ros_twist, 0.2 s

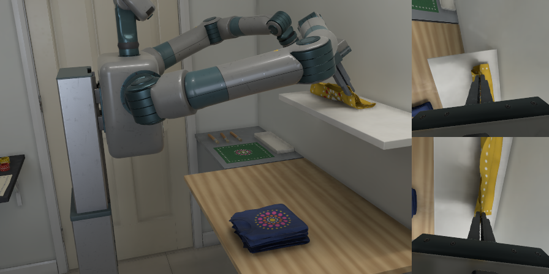R 754 -119 452, 55 0 -84, 84 0 55, 4. L 754 123 451, 55 -1 -83, 83 0 55, 4. Base. Camera -63 -1376 764, 23 92 -30, 96 -26 -5

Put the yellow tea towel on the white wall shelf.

right_twist: {linear: {x: -0.054, y: 0.003, z: -0.051}, angular: {x: 0.00, y: -0.03, z: 0.01}}
right_gripper: {position: 0.000}
left_twist: {linear: {x: -0.061, y: -0.001, z: -0.050}, angular: {x: -0.01, y: -0.04, z: -0.02}}
left_gripper: {position: 0.000}
cmd_vel: {linear: {x: 0.000, y: 0.000}, angular: {z: 0.00}}
